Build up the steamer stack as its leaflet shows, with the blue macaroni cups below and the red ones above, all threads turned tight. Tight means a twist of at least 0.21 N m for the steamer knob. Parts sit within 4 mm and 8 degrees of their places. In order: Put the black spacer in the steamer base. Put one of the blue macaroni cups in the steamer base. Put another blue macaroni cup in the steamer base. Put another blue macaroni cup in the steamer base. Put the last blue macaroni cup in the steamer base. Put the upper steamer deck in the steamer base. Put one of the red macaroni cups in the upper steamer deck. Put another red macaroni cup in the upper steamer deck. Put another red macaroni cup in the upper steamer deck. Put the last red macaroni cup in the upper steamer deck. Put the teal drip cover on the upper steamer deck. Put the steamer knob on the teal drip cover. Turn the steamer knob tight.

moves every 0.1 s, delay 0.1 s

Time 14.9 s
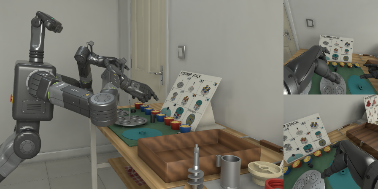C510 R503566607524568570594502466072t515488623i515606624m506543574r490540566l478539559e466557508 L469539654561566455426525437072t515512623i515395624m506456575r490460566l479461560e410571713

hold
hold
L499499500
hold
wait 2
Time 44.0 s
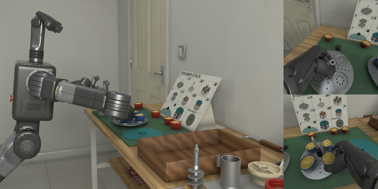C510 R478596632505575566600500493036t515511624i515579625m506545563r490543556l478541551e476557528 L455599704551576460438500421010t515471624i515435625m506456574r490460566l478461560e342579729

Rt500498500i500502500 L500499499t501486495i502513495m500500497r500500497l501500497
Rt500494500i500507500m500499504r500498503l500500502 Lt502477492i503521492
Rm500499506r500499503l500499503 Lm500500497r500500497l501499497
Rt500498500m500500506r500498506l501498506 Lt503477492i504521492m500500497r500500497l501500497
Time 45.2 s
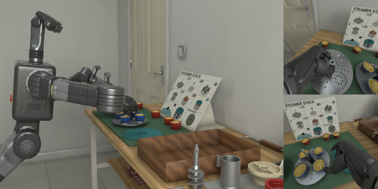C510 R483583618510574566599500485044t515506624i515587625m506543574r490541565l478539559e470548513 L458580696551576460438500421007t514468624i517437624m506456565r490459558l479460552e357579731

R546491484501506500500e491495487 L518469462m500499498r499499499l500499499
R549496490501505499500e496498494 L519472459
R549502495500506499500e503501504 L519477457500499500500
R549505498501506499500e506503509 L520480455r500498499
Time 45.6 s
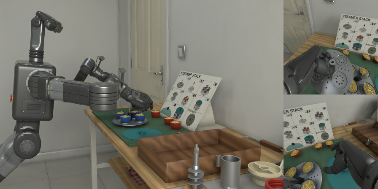C510 R503579611515574566597500477044t515506624i515587625m506543574r490540566l478539559e466546506 L467567680551576460439500421008t515469624i517437624m506455562r490458556l478459551e385579725

R548508500501506499500e508505513 L521485454
R547512502501506500500e510506517 L521490454
R542512503501505500500 L518496458e533485477
R535513503500505499500 L515502465e524486483
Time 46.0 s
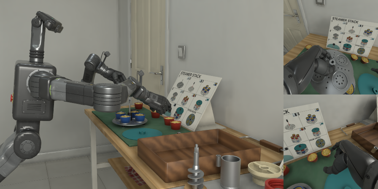C510 R525582611521573565595500469044t515506624i515587625m506543574r490540566l478539559e469547511 L476561660551576461439500420008t515469624i517437624m506455562r490457556l478458551e408575712

R525510502500504499500 L511504474t505477492e516494486
R515507502 L506504484
R507503501500501499500 L502501492
R502501501
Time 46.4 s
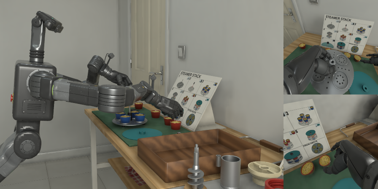C510 R538587611524573564593500464044t515506624i515587625m506543574r490540566l478539559e472549516 L482563647551576461439500421007t516468624i517437625m506455562r490457556l478458551e416572706

hold
hold
hold
hold
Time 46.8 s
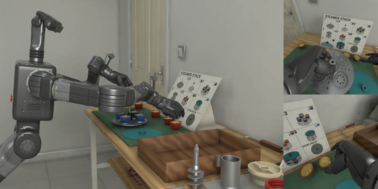C510 R539588611525572564593500464044t515506624i515587625m506543574r490540566l478539559e472549517 L482564647551576461439500421007t516468624i517437625m506455562r490457556l478458551e417572705

hold
hold
hold
hold
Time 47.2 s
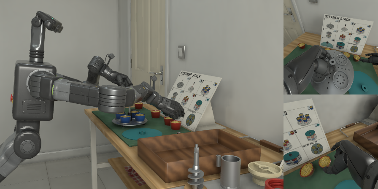C510 R539588611525572564593500464044t515506624i515587625m506543574r490540566l478539559e472550517 L482564647551576461439500421007t516468624i517437625m506455562r490457556l478458551e416572705

R497498502 L498498502
hold
hold
hold
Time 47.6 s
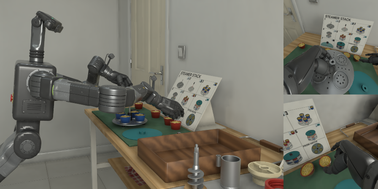C510 R538587612525572564593500464044t515506624i515587625m506543574r490540566l478539559e472550517 L482564647551576461439500421007t516468624i517437625m506455562r490457556l478458551e416572705

L498499501
L498501501499500500500
L498503500499501500500
L498503500499502500500
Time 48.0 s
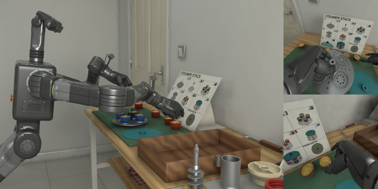C510 R538588612525572564593500464044t515506624i515587625m506543574r490540566l478539559e472550517 L482564647551576460439500421007t516468624i517437625m506455562r490457556l478458551e416573705

L498504501
L498504501
L498503501
L498503501
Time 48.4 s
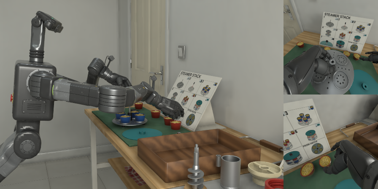C510 R538588612525572564593500464044t515506624i515587625m506543574r490540566l478539559e472550517 L482567647550576459438499422007t516468624i517437625m506455562r490457556l478458551e414574706

L498503500
L499502500
L499500500
hold
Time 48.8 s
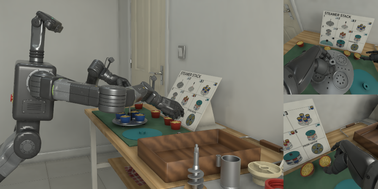C510 R538587612525572564593500464044t515506624i515587625m506543574r490540566l478539559e472550517 L482569647551576459438499422007t516468624i517437625m506455562r490457556l478458551e414576706

L498498501
hold
hold
R499500502 L498501500500500500500
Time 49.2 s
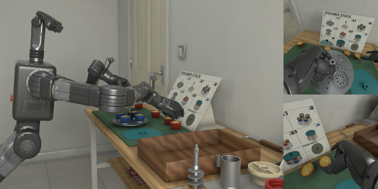C510 R538588612525572564593500464044t515506624i515587625m506543574r490540566l478539559e472550517 L482569647550576459438499422007t516468624i517437625m506455562r490457556l478458551e413576706

R500503503 L498506500
R501508506 L499514501t505478491i502521492
R502513508501500500500 L499523501500501500500
R502516510 L498526501e487513505
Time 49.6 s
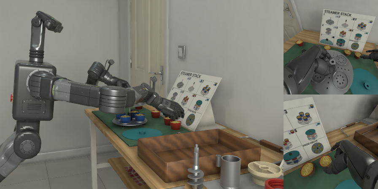C510 R539590613525572564593500464044t515506624i515587625m506543574r490540566l478539559e473551519 L482572647550576459438499422007t516468624i516437625m506455562r490457556l478458551e412578706

R502517510 L498523501e489510505
R502514508 L499516500
R501511506i500499500 L499510500t502479492i503520493
R501506505t500506500i500493500 L499505500t501490497i501510497
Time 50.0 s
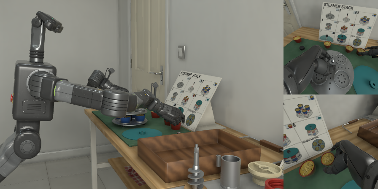C510 R540597617525572565593500464044t515506624i515587625m506543574r490540566l478539559e474555523 L482583647550576459437499422007t518468624i515437624m506455562r490457556l478458551e407583708

R500503503t500511500i500488500 Lt501500500i501500500
R499501502t500511500i500495500 Lt501501500i500499500
Rt500499500 Lt501501500i500498500
Rt501508499i501489499m500500498r500501499l501500499 L499500501t501501500i500498500
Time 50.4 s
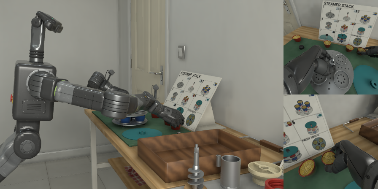C510 R541599618525572565593500464034t515513625i515581625m506543574r490540566l478539559e475556524 L482584647550576459437499422010t517470624i516436625m506455562r490457556l478458551e406584708

Rt501518498i502479497m500500497r500500497l501500497 Lt500502500i500497500
R499499501t502524496i503474495m500500497 Lt499510500i500492500m500501505r500501502l501502502
Rt502524496m500500497r500500497l500500497 Lt498511500m500501506r500502506l501502505
Rt502527495i503473494m500500497r500500497 Lt498507500m500500506r500502504l500501504
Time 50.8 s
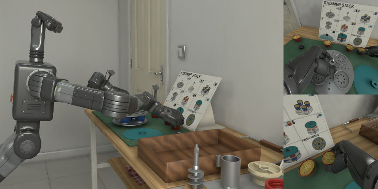C510 R541600618525572565593500464032t515513624i515578625m506543571r490540563l479540557e475556524 L482585647550576458437499422016t517474624i515431625m506455563r490457556l478459551e406584708

Rm500500497r500500497l500501498 Lt499501500m500500506r500503504l500501503
R499496501t502527494m500500497r500500497l501501498 L496496504t499504500i500494500m500500505r500502504l500500502
R498491501500499500500m500500497r500501497l501501498 L493493509t500510500i500489500m500501504
R495482503500496500500 L492490521500498499500t500512500i500488500l500500502
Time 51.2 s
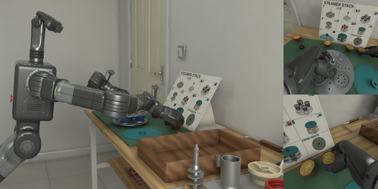C510 R541600618525572565593500464032t515514624i515578625m507543567r490540560l479540554e475556524 L482584648550576458437499422026t516482624i515425625m506456572r490461562l478461556e406584708

R491475504500494500500m500500497r500501498l500500498e500485495 L492488536500497499500t500508500r500499502
R486471506500492500500 L492490547499496499500l500500502
R481473509500492500500 L495493552499496499500e466490528
R478476511500492500500m500501499r499501499l500501499 L498496553500496499500l501500501e465489526
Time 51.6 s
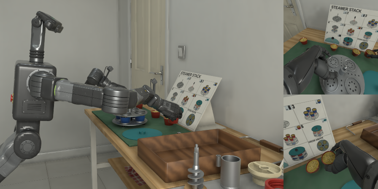C510 R537591620519572567596501472032t515514624i515578625m507544564r490541557l479541552e474551522 L479580662552575460440499420043t515493624i515413625m506457574r490460565l478461558e397582717

R475480512500492500500 L499498553500495499500e466491522
R473483512500491500500 L500500553499495499500e467492519
R472485513500491500500r500502499 L501500553500496499500
R472487514500492500500 L502501553500496499500
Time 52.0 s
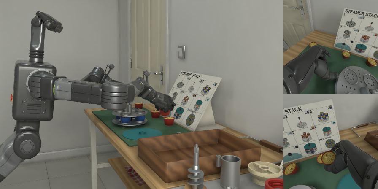C510 R527582625511572568599501484032t515514624i515578625m507544563r490542556l478542551e474547521 L479580685556574463446499416043t515493624i515413625m506457574r490460566l479461559e382577727

R471490514500492500500 L503502553500495499500
R470492514500491500500 L504504552500495499500
R470493514500491500500e502495504 L504505552500496498500e482492506
R470495515500492500500e502495505 L505507551500496498500e485493505
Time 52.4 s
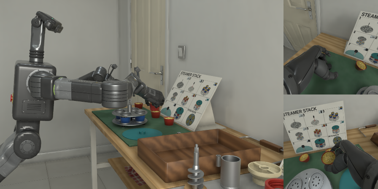C510 R514578632502572569600500496032t515514624i515578625m507544563r490543556l478542551e474546521 L481581709559574467451499413043t515493624i515413625m506457574r490460566l479461559e372575731

R470497514500492500500e503498506 L505508550500495499500e491496503
R473501513500492500500e503501507 L506508546500495499500
R478503510500493500500 L506507538500496499500
R483503507500495500500 L505506527500497499500
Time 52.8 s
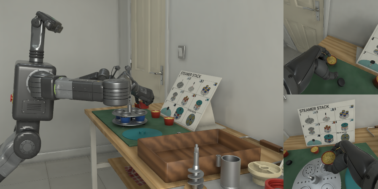C510 R501577638494572569600500508032t515514624i515578625m507544563r490543556l478542551e475545524 L483585731562573470457500410043t515493624i515413625m506457574r490460566l479461559e367572733

R489503504501497500500 L503504516
R494502501 L501502508
R498500499500499500500
hold
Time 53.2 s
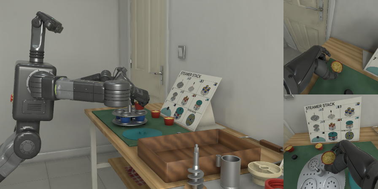C510 R496579641491572569599500513032t515514624i515578625m507544563r490543556l478542551e476546525 L485587740563572471459500409043t515493624i515413625m506457574r490460566l479461559e367573733

hold
hold
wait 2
R500499498 L500499497
hold
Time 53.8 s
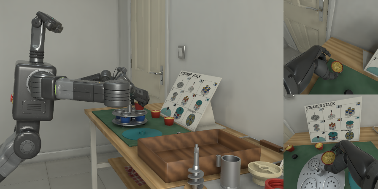C510 R496579640490572568599500514032t515514624i515578625m507544563r490543556l478542551e476546525 L485587740563572472459500409043t515493624i515413625m506457574r490460566l479461559e367573733

hold
hold
R501504499
R502510499
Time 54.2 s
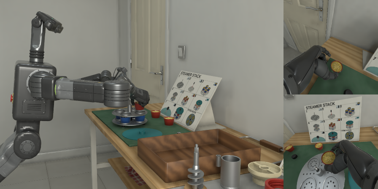C510 R496579640490572568599500514032t515514624i515578625m507544563r490543556l478542551e476546525 L485588739563572471459500409043t515493624i515413625m506457574r490460566l479461559e368573733

R501511499 L500498499
R501508499
R500504499
R499501498
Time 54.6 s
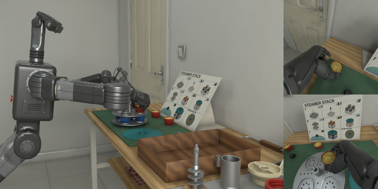C510 R497584640490572568599500514032t515514624i515578625m507544563r490543556l478542551e476549525 L486587739563572471459500409043t515493624i515413625m506457574r490460566l479461559e368573733

hold
R499499497
R499499497
R498499497
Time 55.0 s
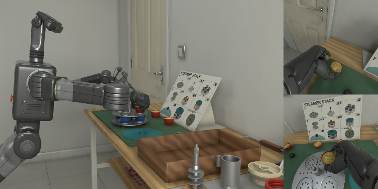C510 R497584640490572568599500514032t515514624i515578625m507544563r490543556l478542551e475549524 L486587739563572471459500409043t515493624i515413625m506457574r490460566l479461559e368573733

hold
R499499498
hold
hold
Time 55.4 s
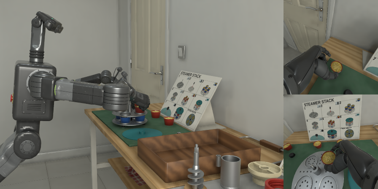C510 R497584639490572568599500514032t515514624i515578625m507544563r490543556l478542551e475549524 L486587739563572472459500409043t515493624i515413625m506457574r490460566l479461559e368573733

hold
R500497499t501523496i502476495m500501500 L502503498
Rt501520497i502479496 L505509497
R500497500t501518497i502481496 L508516495
R499499501t501517498i503482497 L511520494500499500500
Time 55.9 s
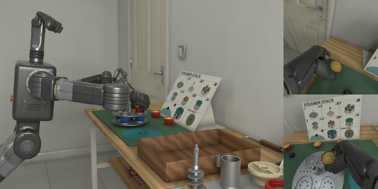C510 R497584639490572568599500514033t515514624i514578625m506545563r490543556l478542551e475549524 L487590739563572471459500409043t515493624i515413625m506457574r490460566l479461559e369574732

Rt501516498i502483498 L511519494
R499500499t500512499i501488499 L508515495t500497500i500505500
R499500499t500505500i500496500 L505510496t500491500i500507500
Rt501500500i500501500 L503506497t500489500
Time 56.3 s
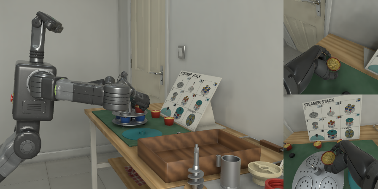C510 R497584640490572568599500514034t515513624i515578626m506545563r490543556l478542551e475549524 L491598737563572472460500408042t515493624i515414625m506457574r490460566l479461559e373579729

Rt500499500i500501500 Lt500496500i500505500
Rt500499500i500501500 Lt500501500i500502500
Rt500498500i500502500 Lt500496500i500507500m500500499r500500499l500500499
Rt500495500i500505500m500499502r500499501l500499501 Lt500490499i501511499m500500497r500500497l500500497
Rt500495500i500506500m500499505r500499502 Lt500487499i501512499
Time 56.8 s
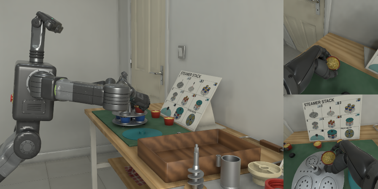C510 R497584640490572568599500514037t515511625i514581626m506545563r490543556l478542551e475550524 L492600736563572472460500408034t515487624i515420625m506457574r490460566l479461559e373580729

Rm500500506r500498506l500498505 Lt500486499i501513499m500500497r500500497l501500497
R500498498t500499500m500500506r500499504l500499504 L499497498i501514499m500500497r500500497
R500496495500501500500m500500505r500499507 L499492497500501500500m500500497r500500497l501499498
R501491491500503500500m500499504r500499505l501499503 L500485492500503500500m500500497r500500497l500500498e501492503
